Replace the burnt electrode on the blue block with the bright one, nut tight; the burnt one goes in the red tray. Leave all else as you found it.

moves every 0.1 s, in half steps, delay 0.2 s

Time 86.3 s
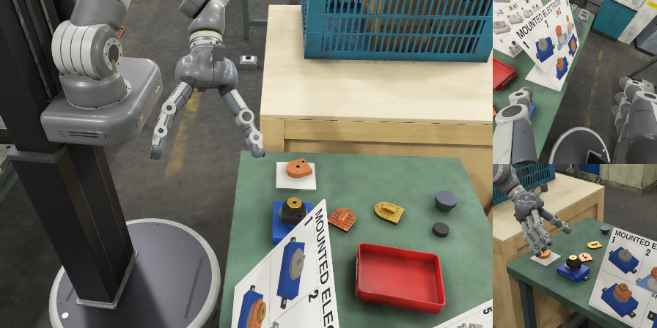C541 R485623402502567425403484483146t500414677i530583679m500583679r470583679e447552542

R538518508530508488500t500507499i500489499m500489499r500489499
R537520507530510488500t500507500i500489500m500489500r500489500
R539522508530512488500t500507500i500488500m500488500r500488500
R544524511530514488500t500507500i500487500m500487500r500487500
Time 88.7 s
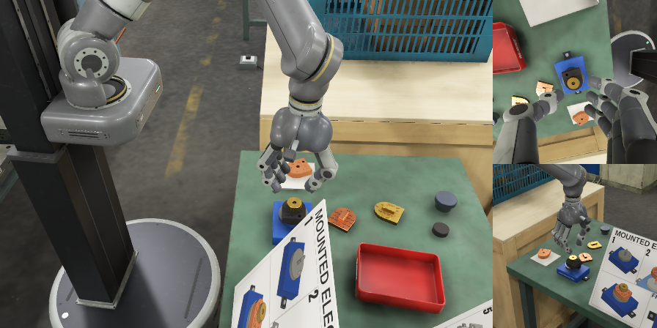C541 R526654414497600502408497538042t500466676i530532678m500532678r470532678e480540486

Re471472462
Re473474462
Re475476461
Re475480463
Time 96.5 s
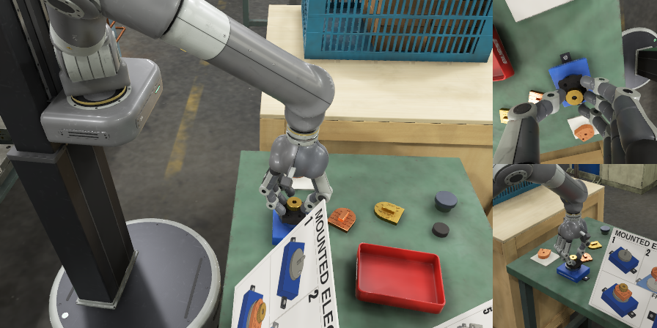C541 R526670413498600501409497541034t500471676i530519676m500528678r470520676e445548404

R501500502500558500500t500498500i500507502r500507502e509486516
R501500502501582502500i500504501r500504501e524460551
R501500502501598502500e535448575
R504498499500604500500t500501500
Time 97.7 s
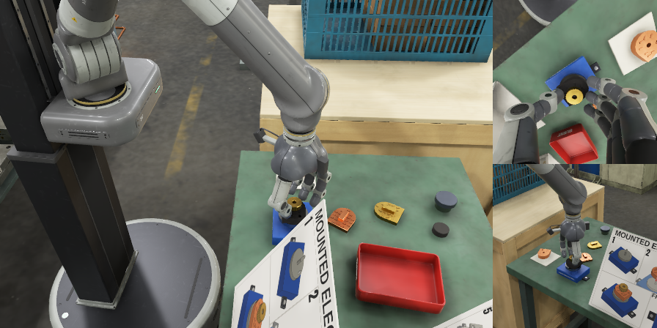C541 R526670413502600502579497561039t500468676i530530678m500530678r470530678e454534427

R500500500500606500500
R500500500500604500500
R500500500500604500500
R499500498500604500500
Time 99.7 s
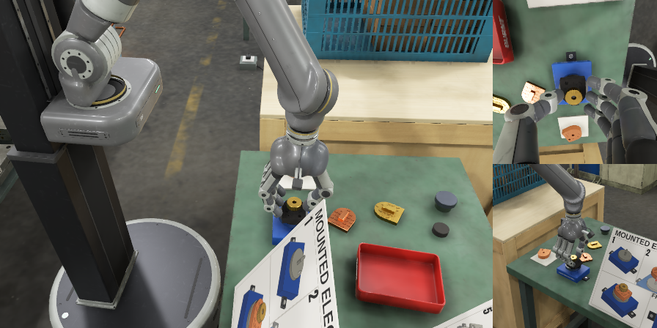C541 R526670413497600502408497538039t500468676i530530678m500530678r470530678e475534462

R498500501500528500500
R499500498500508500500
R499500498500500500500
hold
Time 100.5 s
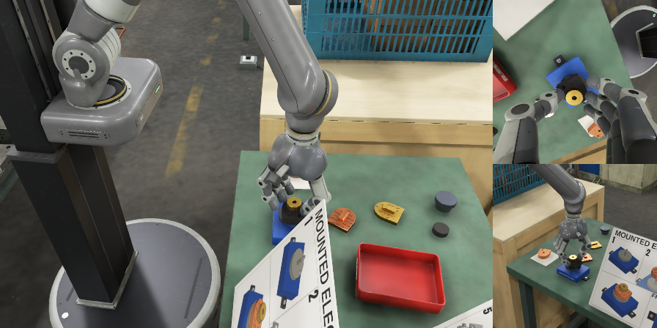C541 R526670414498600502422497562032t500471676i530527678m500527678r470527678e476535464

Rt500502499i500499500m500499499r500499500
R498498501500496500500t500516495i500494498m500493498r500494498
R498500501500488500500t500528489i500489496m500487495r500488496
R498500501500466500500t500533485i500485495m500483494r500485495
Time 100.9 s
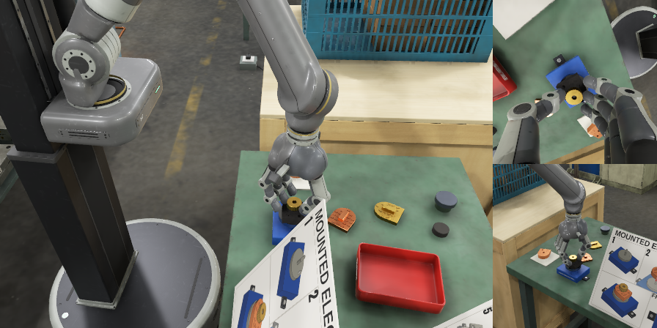C541 R526670414498600502421497561028t500472676i530523678m500524678r470523678e475535464

R496498501500440500500t500529486i500490496r500490496
R495498504500414500500t500526489i500494499m500480494r500495499
R492498502500394500500t500521492i500500501m500482495r500500501
R492498500500388500500t500518494i500503502m500484496r500503502
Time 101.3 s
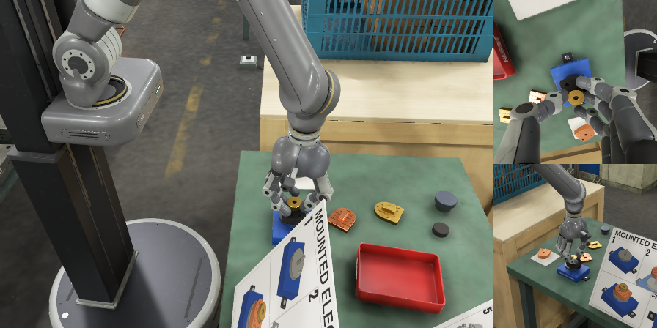C541 R527670413497600500402497521025t500478675i530509673m500526678r470509673e474534461

R492498500500388500500t500515494i500504501m500486496r500504501
R491500498500388500500t500513496i500505502m500488497r500505502
R493500498500388500500t500510496i500505501m500489497r500505501e476492465
R495500495500388500500t500509497i500505502m500488497r500504502
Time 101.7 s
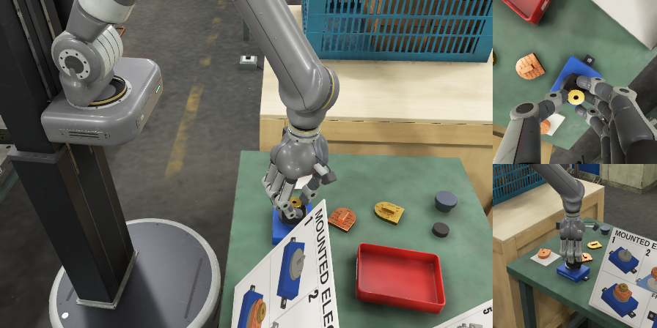C541 R527670414498600498420497440025t500477675i530513675m500525679r470513675e470532455

R495500495500388500500t500508497m500489497r500503501
R497500495500388500500t500510497i500501501
R499500496500390500500t500512496m500489497r500500499
R499500496500392500500r500499500
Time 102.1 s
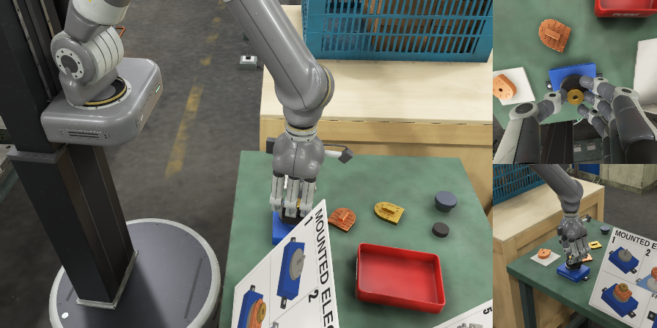C541 R526670414500600497494497400026t500475676i530517677m500524679r470517676e465531448

R499500496500392500500i500499499
R501500496500394500500
R501500496500394500500e481504460
R501500498500394500500
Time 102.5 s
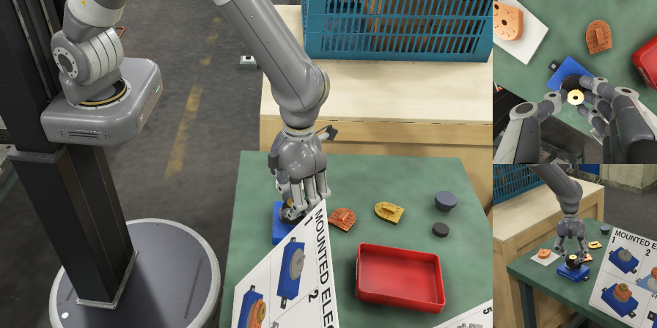C541 R526670414502600498569497428026t500475676i530516676m500525679r470516676e461530442

R503500497502394499500
R504500499502392499500
R504500499500392500500
R504500501500394500500
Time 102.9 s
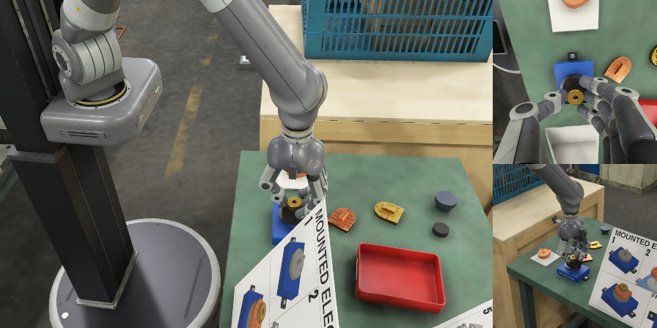C541 R526670414503600500600497502026t500476676i530516676m500525679r470516676e457531434

R504500501500394500500
R502500501502394499500
R503500503502394499500
R503500503500392500500e486516462
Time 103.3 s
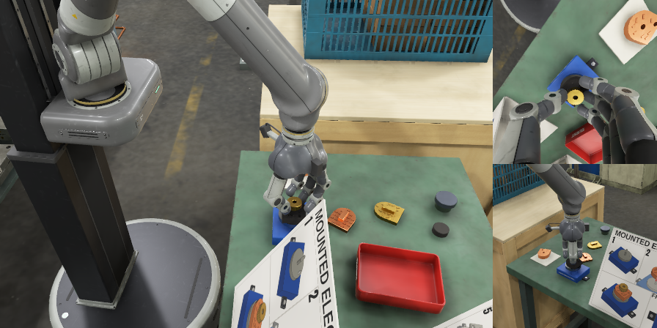C541 R526670413502600502567497574026t500475676i530516676m500525679r470516676e454534426

R502500506500392500500
R502500506502394499500
R500500506502394499500
R500500506500394500500
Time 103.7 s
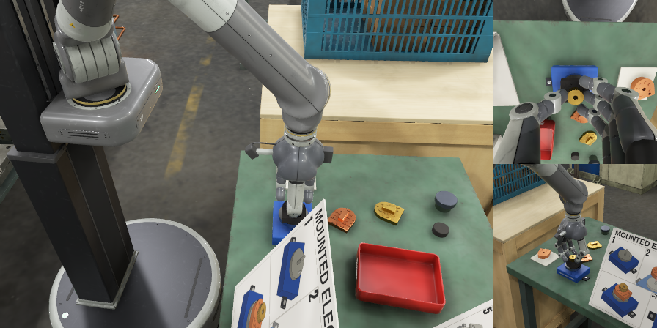C541 R526670413500600503492497600026t500475676i530516676m500524679r470516676e451537419

R498500507500392500500e486524462
R497500505500400500500e476540440
R497500505500418500500e478536448
R497500505500440500500
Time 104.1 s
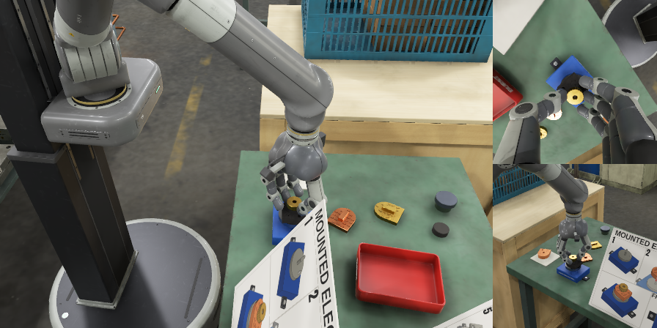C541 R526670413498600501423497564026t500475676i530516676m500524679r470516676e447543410

R497500505500470500500
hold
Rt500511497i500501501r500501500
hold
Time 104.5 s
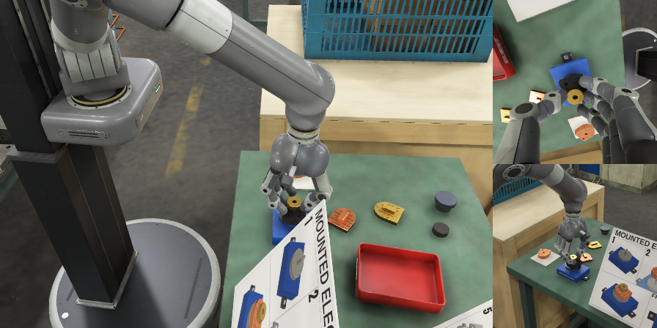C541 R526670413498600501408498540026t500475676i530516676m500524679r470516676e446545406

Rt500507498m500494498
Rt500501500i500499500m500499500r500499500
Rt500499500i500500499m500501500r500501500
R497500503501502502500t500498500i500502499m500503500r500502500
Rt500497499i500504499m500504500r500504500
R499500502502504499500t500495500i500509501m500506500r500509501
R498500501502514499500t500495499i500510502r500510501
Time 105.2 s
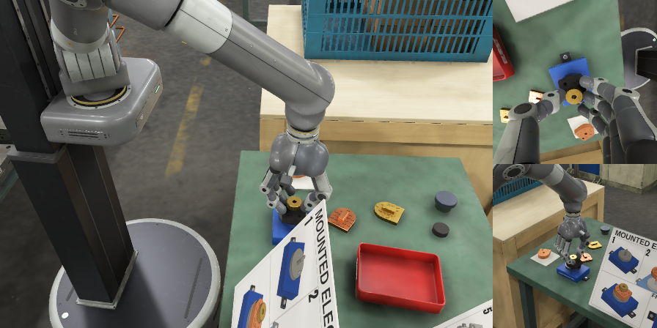C541 R526670414497600501409497541032t500471677i530518676m500526679r470518676e446545406

R500500500500536500500t500496499i500509502r500509501
R502500501500562500500t500499499m500501499
R501502502500584500500m500500499e521468548
R500500500500598500500t500501500e527460561
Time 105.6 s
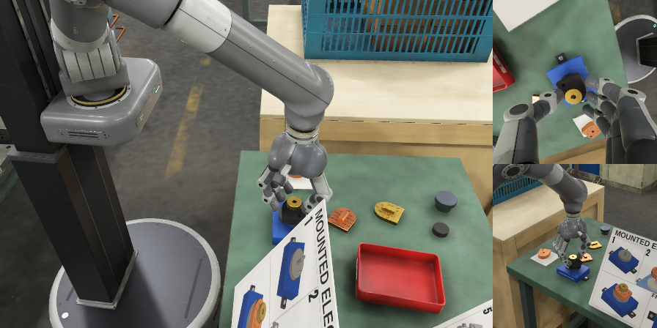C541 R526670414498600502424497565041t500467676i530528678m500531679r470528678e446544408

R502496499498602501500i500501500r500501500
R499498498500604500500
R501500498500606500500
R502500499500606500500
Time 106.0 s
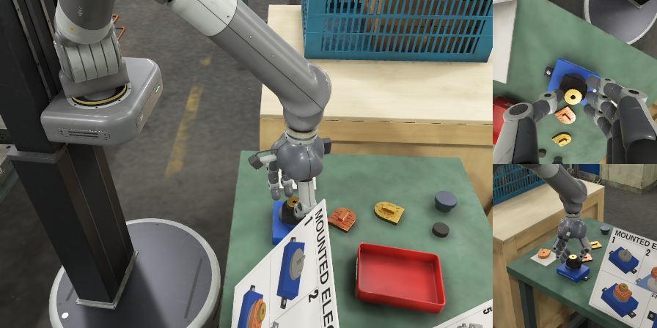C541 R526670414500600503492497600040t500467675i530529678m500530678r470529678e451537419

R502498501500606500500
R500500500500606500500
R499500498500606500500
R500500500500606500500
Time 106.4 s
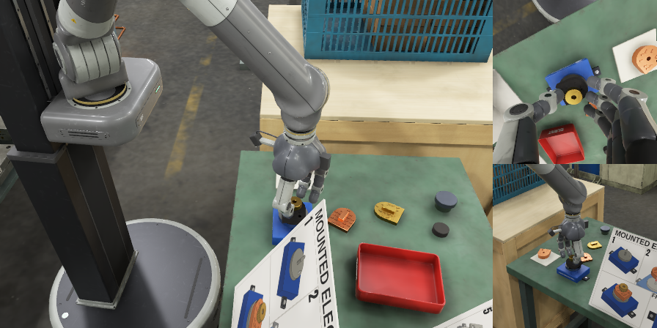C541 R526670414502600502568497573039t500468675i530530678m500530678r470530678e454534426

R500498500500606500500
R500500500500606500500
R499500498500606500500
R499500498500606500500e514496527
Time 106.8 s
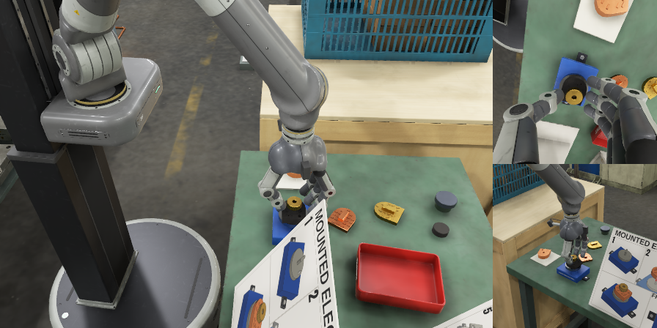C541 R526670414503600500600497499039t500468675i530530678m500530678r470530678e457531434

R500500500500604500500
R500500500500606500500
R500498500500606500500
R498498501500606500500
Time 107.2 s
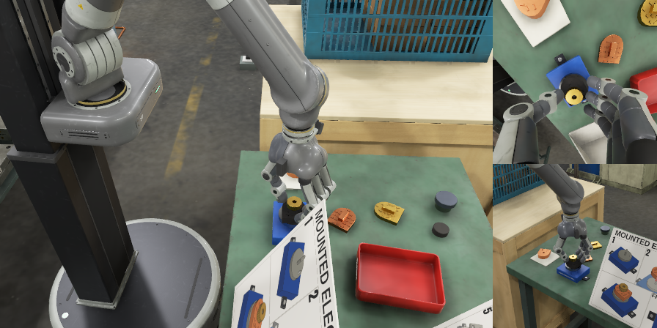C541 R526670413502600498567497425039t500468675i530530678m500530678r470530678e461531441

R498500499500606500500
R499500498498608501500
R500500500499610502500
R499500502500612500500e517504524
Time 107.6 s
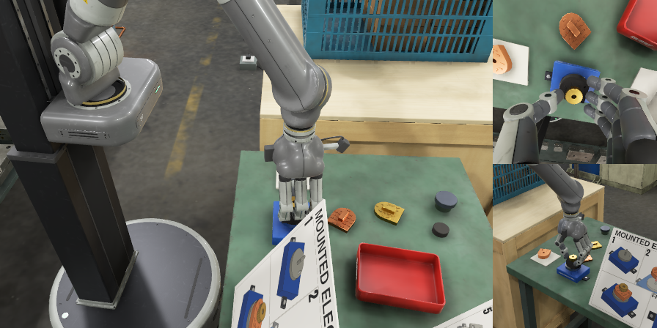C541 R526670413500600497489497401039t500468675i530530678m500530678r470530678e465531448

R498500501500610500500
R498500499500610500500
R501502502500612500500
R501500502498612501500
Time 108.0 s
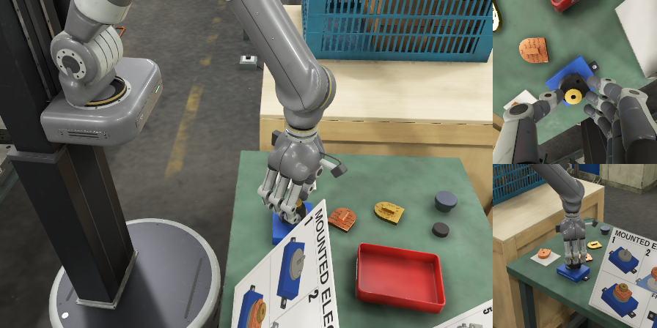C541 R526670413498600499417498444039t500468675i530530678m500530678r470530678e469532454

R500498500499610502500
R500500500500610500500e517508524
R501502502500604500500
R498500501500584500500
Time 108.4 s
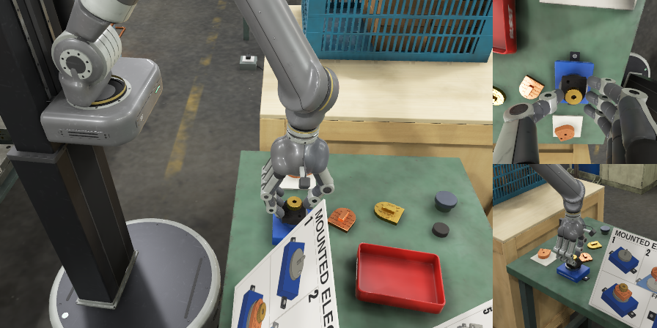C541 R526670414497600501404497527039t500468675i530530678m500530678r470530678e473534461

R500500500500556500500
R500500500500526500500
R500500500
R499500502500500500500
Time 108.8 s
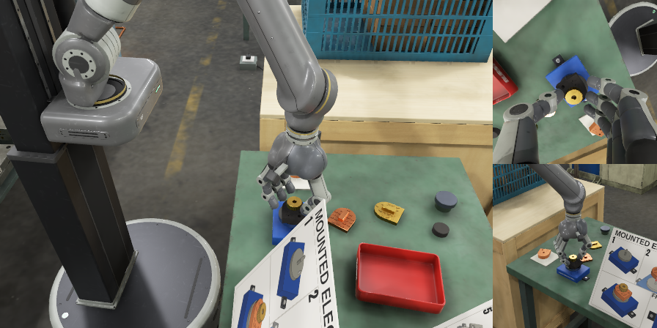C541 R526670414498600502426497567039t500468675i530530678m500530678r470530678e475535465

hold
Rt500506500i500496500m500494500r500494500
Rt500510500m500490500r500491500
R502500499500498500500t500504500i500496500m500495500r500496500
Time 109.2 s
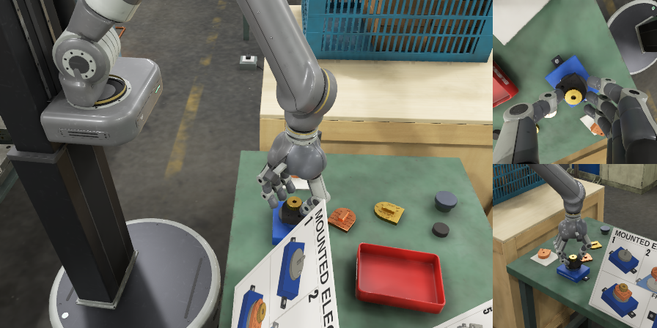C541 R526670414498600502426497567038t500468675i530529678m500529678r470529678e475535465

Rt500498500i500496500m500495500r500496500
R499500502500498500500i500496500m500500499r500497500
R499500502500496500500i500496500m500499500
R500500500500486500500t500504499i500499500m500498500r500499500
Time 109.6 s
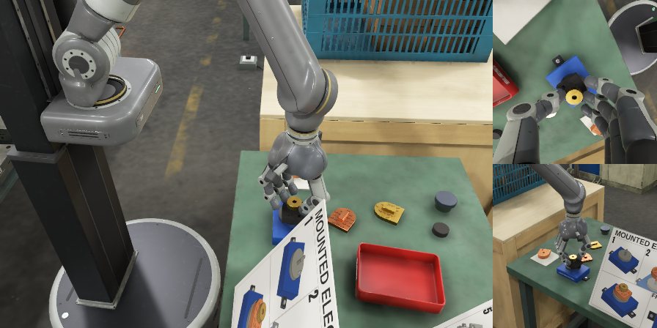C541 R526670414498600502425497566030t500470676i530524678m500523678r470522678e475535465

R499500498500462500500t500518495i500494498m500492498r500494498
R499500498500436500500t500530489i500488496m500485495r500488496
R499500498500412500500t500533485i500486494m500482493r500486494
R496500499500394500500t500529487i500490496m500481493r500490496e479490468
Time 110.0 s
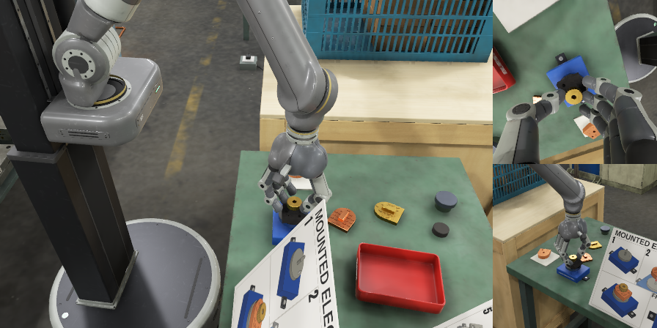C541 R526670414498600501410497543026t500474675i530518676m500524678r470516676e474534462

R494498500500388500500t500526489i500495499m500477493
R491498498500388500500t500522491i500500501m500477493r500500501
R493498498500388500500t500520493i500502502m500479494r500502502
R493498496500388500500t500517494i500503502m500482495r500503502
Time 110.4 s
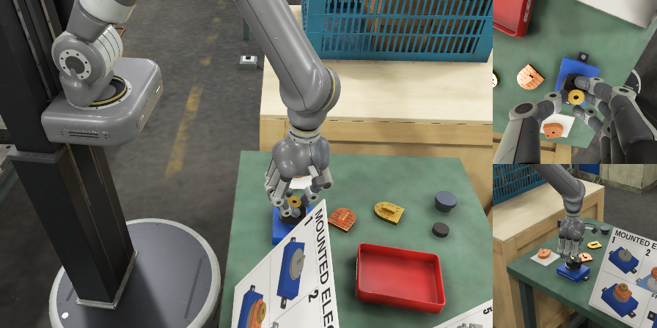C541 R527670414497600499408497461025t500477674i530508673m500526678r470507672e470533456

R495498495500388500500t500515495i500504502m500484496r500503502
R497500495500390500500t500513495i500504501m500486496r500504501e476492463
R498500494502388499500t500511496i500504501m500487496r500504501
R498500494502388499500t500509497i500504501m500488497r500504501
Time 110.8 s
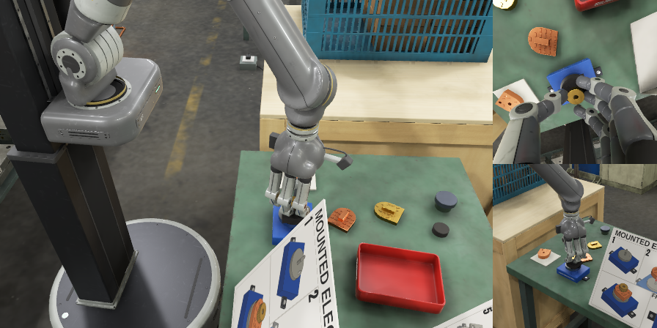C541 R526670414499600497470496405026t500476675i530512675m500525679r470510675e466531450

R498500494501392498500t500509497m500486496r500503501
R501500496501394498500t500511496i500501500m500485496r500501501
R501500496500392500500t500513496i500499500
R503500497500392500500r500499500
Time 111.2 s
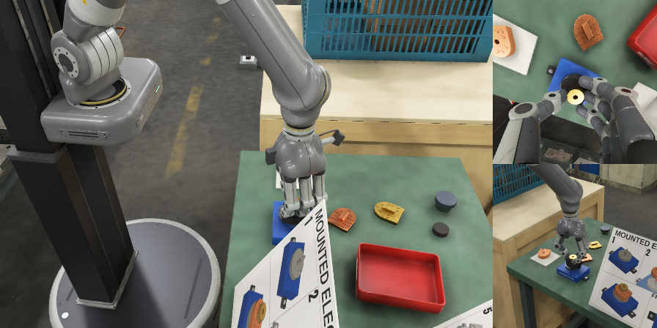C541 R526670414502600498551497414026t500475675i530516676m500525679r470514676e461530443

R503500497500394500500t500514495
R501500498502394499500t500513496
R502500499502394499500m500486496
R504500499500394500500t500512496i500501500
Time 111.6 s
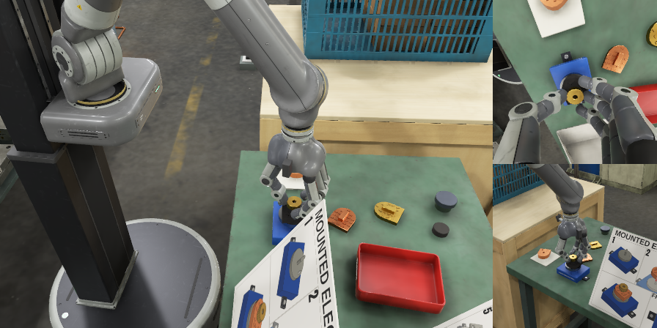C541 R526670414503600499598497480026t500475676i530514676m500524679r470513676e458531436

R502500501500392500500t500511496m500487496r500501500e483512459
R502500501500392500500i500502500
R502500501502394499500t500510496
R501500504502394499500t500511496m500486496
